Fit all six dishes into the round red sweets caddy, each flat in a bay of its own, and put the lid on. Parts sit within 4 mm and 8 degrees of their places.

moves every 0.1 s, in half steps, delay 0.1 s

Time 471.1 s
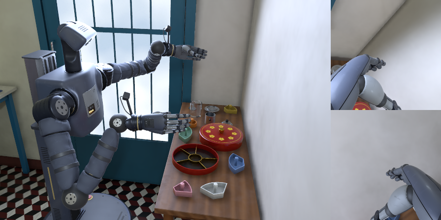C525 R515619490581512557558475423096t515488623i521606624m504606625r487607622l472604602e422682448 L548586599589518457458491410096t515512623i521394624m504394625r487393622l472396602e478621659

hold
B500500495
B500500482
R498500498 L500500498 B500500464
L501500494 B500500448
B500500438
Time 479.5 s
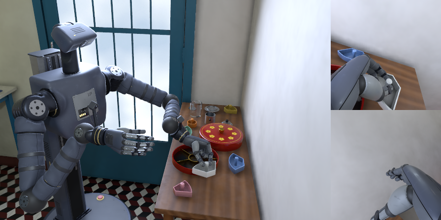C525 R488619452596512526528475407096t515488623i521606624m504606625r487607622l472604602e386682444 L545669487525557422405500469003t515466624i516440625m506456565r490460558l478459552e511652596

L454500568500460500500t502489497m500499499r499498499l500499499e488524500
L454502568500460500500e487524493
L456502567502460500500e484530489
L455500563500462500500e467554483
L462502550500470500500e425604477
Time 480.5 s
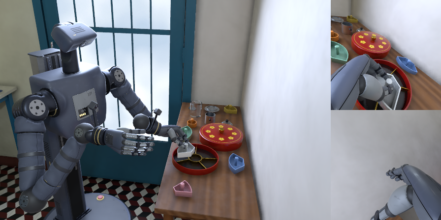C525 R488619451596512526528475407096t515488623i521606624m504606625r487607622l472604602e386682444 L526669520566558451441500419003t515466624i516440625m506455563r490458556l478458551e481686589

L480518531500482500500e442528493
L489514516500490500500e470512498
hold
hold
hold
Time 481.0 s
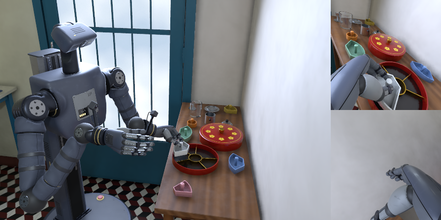C525 R488619452596512526528475407096t515488623i521606624m504606625r487607622l472604602e386682444 L522673527572557461453500412003t515466624i516440625m506455563r490458556l478458551e467693587

Lr500499500l501501501
hold
hold
Ll501501501
hold
Ll501501501
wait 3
L500506500502496502500
L502510500501494504500e488504489
L502512500
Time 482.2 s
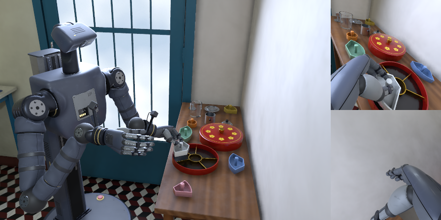C525 R488619452596512526528475407096t515488623i521606624m504606625r487607622l472604602e386682444 L522673527572558462454500411003t515466624i516440625m506455563r490457557l479460552e467693586

L500514500
L500516502
L500516502e477508504
L498516500e469510500
L496514499e474508499
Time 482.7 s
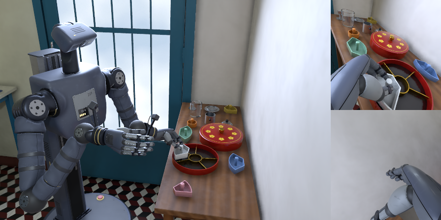C525 R488619452596512526528475407096t515488623i521606624m504606625r487607622l472604602e386682444 L522677527572559464455500411003t515466624i516440625m506455563r490457557l479460552e462694587

L498514500
L500516500
L502514500
L500512500
hold
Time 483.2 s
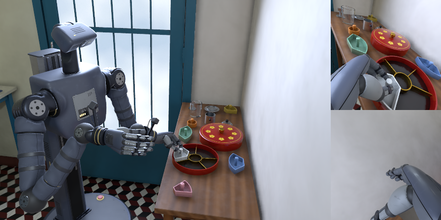C525 R488619451596512526528475407096t515488623i521606624m504606625r487607622l472604602e386682444 L522682527572559464455500411003t515466624i516440625m506455563r490457557l479460552e458696587

hold
hold
Lt501494498i501505498l500500501
L500496500t499500500i500501500l500500501
L500494500t500502500i500499500l501500500
L500492500t500503500i499498500l501500500
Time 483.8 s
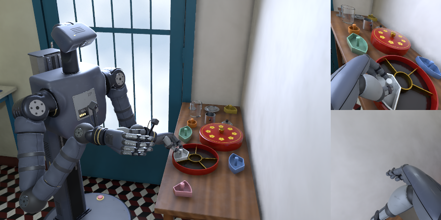C525 R488619451596512526528475407096t515488623i521606624m504606625r487607622l472604602e386682444 L522682527572559464455500411004t515467624i516440625m506455563r490457557l479460553e458696588

L500482502t501504500i500496500
L499468504t501508500i500492500m500500502r500501502l500500502
L501460516500494500500t500509500i500491500m500503504r500500503l500502502
L505460536500488502500m500500505r500501504l500501505e502500482
L510468565502478502500i500496500m500500506e471508480
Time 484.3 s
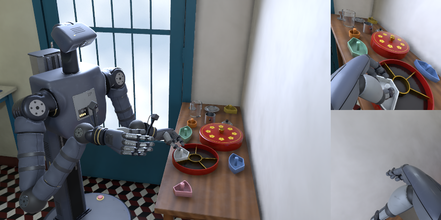C525 R488619451596512526528475407096t515488623i521606624m504606625r487607622l472604602e386682444 L522676529573559465457500410016t515475624i515432625m506456565r490458558l479461554e460695585

L511480590502468502500m500500506r500503504e445512479
L513490602501464504500t500501500m500500506r500502504l501500502e449508488
L514498607503464505500m500500502e461506492
L514504607503462505500m500500502r500500502l500500502e470504496
L514510603501464504500r500500502e487502506
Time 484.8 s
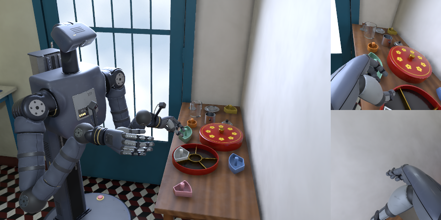C525 R488619451596512526528475407096t515488623i521606624m504606625r487607622l472604602e386682444 L525671553577562486482499402021t515478624i515428625m506456573r490460564l479461559e450697581

L512514594501466504500e498502518
L510516582502472502500e502502521
L509518557502480502500e498500518
L506516534502486502500
L501510515
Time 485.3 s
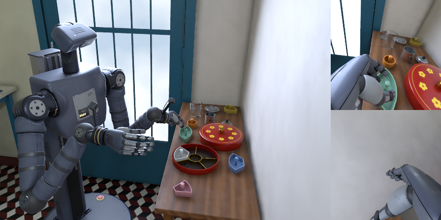C525 R488619452596512526528475407096t515488623i521606624m504606625r487607622l472604602e386682444 L528675577576565507509500400021t515479624i515427625m506457574r490460566l478461560e448698585

hold
L500500500
hold
L500502500t500496500i499504500
L504512501t500495500
L510524502498500500500i500505500
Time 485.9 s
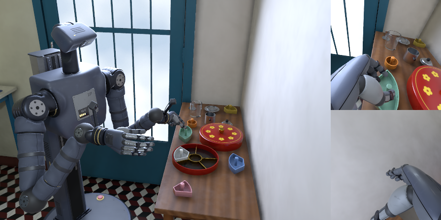C525 R488619451596512526528475407096t515488623i521606624m504606625r487607622l472604602e386682444 L528677579575565510512501401019t515477624i515429625m506457574r490460566l478461560e447698586

L512530502t500496500i500505500
L510528502t500496500i500505500
L504520499i500505500
L500512500t500496500i501506500
L500504500t500496500i501506500
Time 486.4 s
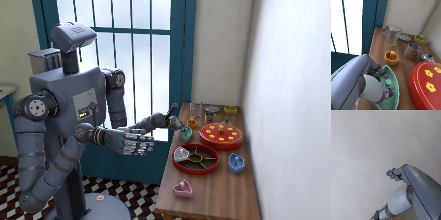C525 R488619451596512526528475407096t515488623i521606624m504606625r487607622l472604602e386682444 L531683579575565509512500401009t515471624i515436626m506457574r490460566l478461560e444698587

Lt500496500i501506500
Lt500496500i500506500
Lt500498499i500503499
Lt501493498i501507497m500500498r500499498l501499498
Lt501489496i502511495m500500497r500500497
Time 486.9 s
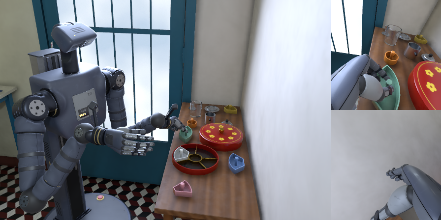C525 R488619451596512526528475407096t515488623i521606624m504606625r487607622l472604602e386682444 L531683579575565509512500401004t515469625i516441626m506457574r490460566l478461560e444698587

Lm500500497r500500497l501499497
Lt501488497m500500497r500500497
Lm500500497r500500497l501500498
L500492500m500500497r500500497l500500498
L500482500m500500497r500500497l500500498
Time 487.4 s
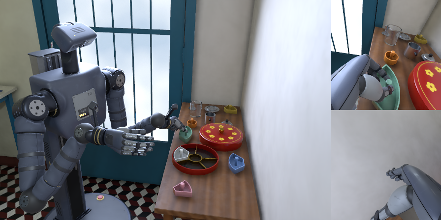C525 R488619451596512526528475407096t515488623i521606624m504606625r487607622l472604602e386682444 L531683579575565509512500401003t515467624i516442625m506456569r490460561l479460556e444698587

L500468492500506500500e520498500
L499454484500514500500m500500497r500499497l500499498
L502442470500524500500
L502438458500534500500m500500497l500499498
L501448451500538498500
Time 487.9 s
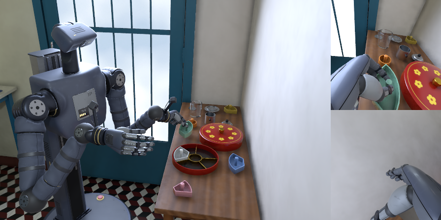C525 R488619452596512526528475407096t515488623i521606624m504606625r487607622l472604602e386682444 L531672573576565499499500400003t515467624i516442625m507456565r490459558l478459553e449697586

L501464451500540498500m500499498r500499499l500499498e522496504
L503480452500540500500e514498511
L503490452500540500500e504498511
L504494450500538500500r499499499e499500514
L504498450500538500500e499500516
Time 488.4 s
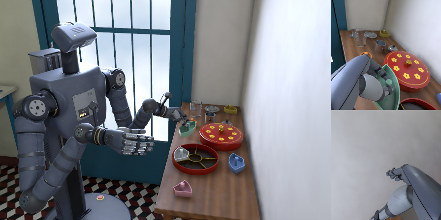C525 R488619452596512526528475407096t515488623i521606624m504606625r487607622l472604602e386682444 L532665559571565472463500407004t515467624i516442625m507455563r490458556l478458551e454697586

L503500452498540500500e500500518
L503500452498540500500e512498531
L503500452500538500500e518494532
L505500452500538500500e516494523
L506500450498540500500e513496517
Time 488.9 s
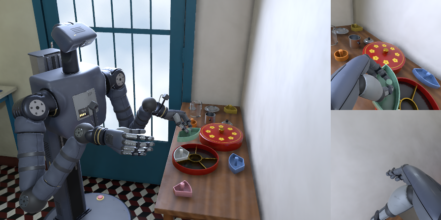C525 R488619452596512526528475407096t515488623i521606624m504606625r487607622l472604602e386682444 L532665545556565449432500426004t515467624i516442625m507455563r490458556l478458551e456696592

L506498450498540500500e517496516
L506498450500538500500e520492514
L506498450500538500500e524490515
L506500450500538500500
L506500450500540500500
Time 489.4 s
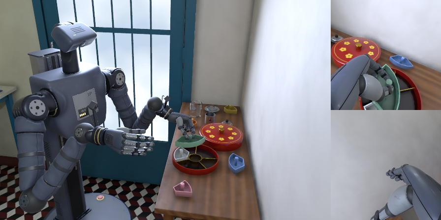C525 R488619452596512526528475407096t515488623i521606624m504606625r487607622l472604602e386682444 L533665530534565432410500456004t515467624i516442625m507455563r490458556l478458551e461694596

L506500450498540500500
L506498450498538500500
L506502448500538500500
L506504448500538500500
L507512453500534500500
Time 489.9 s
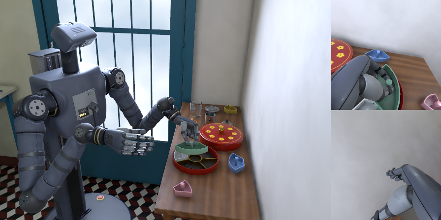C525 R488619451596512526528475407096t515488623i521606624m504606625r487607622l472604602e386682444 L534665516507565424400500491004t515467624i516442625m507455563r490458556l478458551e470691597

L506518460498530500500
L503524472498522500500
L501526484500512500500
L500524492500506500500
L498518498
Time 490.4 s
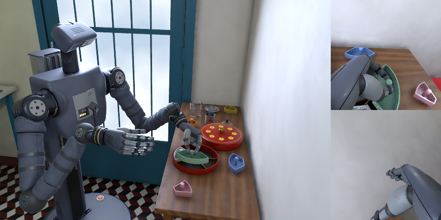C525 R488619451596512526528475407096t515488623i521606624m504606625r487607622l472604602e386682444 L534671507491565424401500512004t515467624i516442625m507455563r490458556l478458551e474689598

L500510500
hold
L500500500
hold
Lt501488496i502510497r500499500l501501501
hold
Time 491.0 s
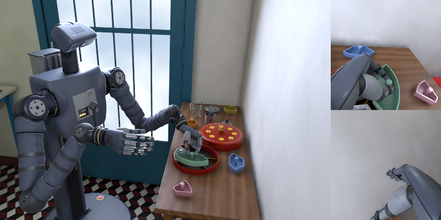C525 R488619451596512526528475407096t515488623i521606624m504606625r487607622l472604602e386682444 L534673507491564424401500512004t515467624i516442625m507455563r490458556l478458551e473689599

hold
Lt501489497l501501501
Lt501490497
Ll501501501
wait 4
L498504502502496502500
L495508503504492503500
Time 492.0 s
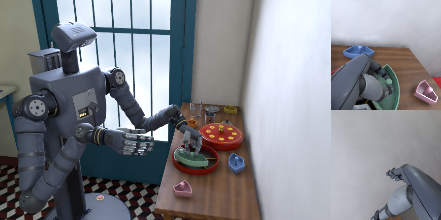C525 R488619451596512526528475407096t515488623i521606624m504606625r487607622l472604602e386682444 L534673507491564424401500512003t515466624i516441626m507455563r490457556l479460552e473689599

L496512501
L498514500502498500500
L502516500
L502516502
L500516500
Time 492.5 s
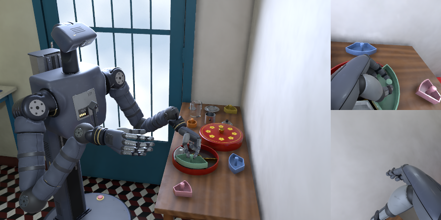C525 R488619451596512526528475407096t515488623i521606624m504606625r487607622l472604602e386682444 L534676508492566425400498508003t515466624i516441626m507455563r490457556l479460552e471690598

L498514500
L498514500
L500516500
L500514500
L500510500
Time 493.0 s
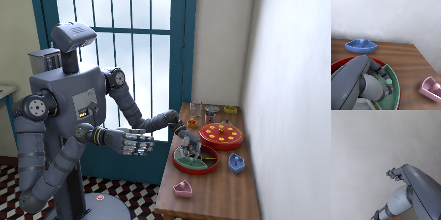C525 R488619451596512526528475407096t515488623i521606624m504606625r487607622l472604602e386682444 L533681508492566425400498508003t515466624i516441626m507455563r490457556l479460552e468691599

L500506500
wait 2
L500498500t501492498i501508498l500501501
Lt500497499i500503499l500500501
L500494500t500501500i500499500l500499500
L500490500t500502500i500498500l500499500
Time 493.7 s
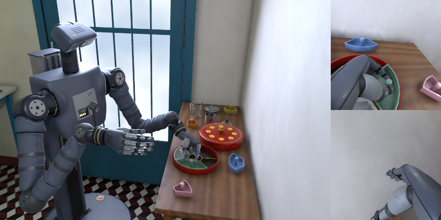C525 R488619451596512526528475407096t515488623i521606624m504606625r487607622l472604602e386682444 L534682507492566425400498508004t515467624i516441626m507455563r490457556l478461553e468691600

L499480494500506500500t500503500i500497500
L497468483498512500500t501504500i500496500
L496462471498522500500t500510500i499489500m500500502r500502503l500500502
L494462460498532502500m500501507r500501503l500500503
L493470454496536501500m500501509r500502506l501501503
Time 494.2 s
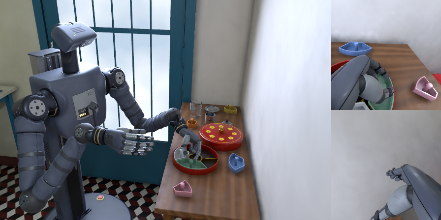C525 R488619452596512526528475407096t515488623i521606624m504606625r487607622l472604602e386682444 L533676504486565425402498517013t515473624i516434626m507455563r490457557l478460553e474689598

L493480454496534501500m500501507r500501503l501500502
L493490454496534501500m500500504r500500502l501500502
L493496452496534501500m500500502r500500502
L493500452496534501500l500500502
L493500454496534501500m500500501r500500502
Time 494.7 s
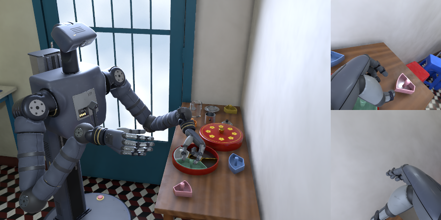C525 R488619452596512526528475407096t515488623i521606624m504606625r487607622l472604602e386682444 L530671491461562432412498548022t515479624i515427626m507457573r490459562l478460557e485683591

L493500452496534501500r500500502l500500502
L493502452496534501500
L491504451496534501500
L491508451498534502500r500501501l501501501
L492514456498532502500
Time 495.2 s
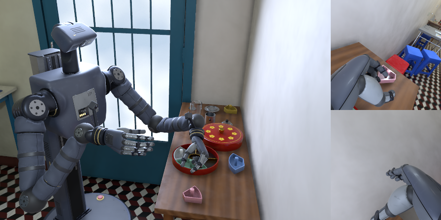C525 R488619451596512526528475407096t515488623i521606624m504606625r487607622l472604602e386682444 L527671479440559446433500574022t515479624i515427626m507457574r490459565l478460559e493676579

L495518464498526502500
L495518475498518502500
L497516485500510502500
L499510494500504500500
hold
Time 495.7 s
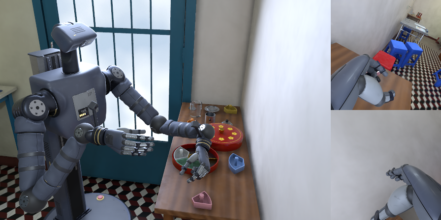C525 R488619451596512526528475407096t515488623i521606624m504606625r487607622l472604602e386682444 L525676470429557459450500587022t515479624i515427626m507457574r490460566l479461560e496671568

hold
L517490485500492500500
L537484468500482500500
L557490448500474500500
L569504440500468500500
